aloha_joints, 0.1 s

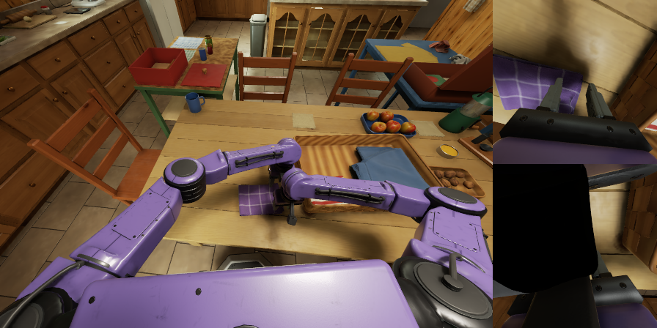R joints 59 59 93 132 -91 -97 102, 349 -162 46, 5 3 -100, 3 -100 -3, 46. L joints 76 -18 81 51 -66 -97 -79, 453 -160 45, -5 4 -100, 3 -100 -4, 46. Torso joints 741. Base. Camera 122 -5 685, 57 -4 -82, -6 -100 0
[1.327, -0.306, 1.409, 0.895, -1.146, -1.693, -1.372, 0.49, 1.025, 1.027, 1.628, 2.296, -1.584, -1.692, 1.782, 0.48, 0.741, 0.000, 0.000, 0.000]

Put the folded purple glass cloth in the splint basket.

[1.301, -0.349, 1.383, 0.819, -1.155, -1.690, -1.401, 0.49, 0.994, 1.035, 1.623, 2.273, -1.628, -1.619, 1.729, 0.48, 0.741, 0.000, 0.000, 0.000]
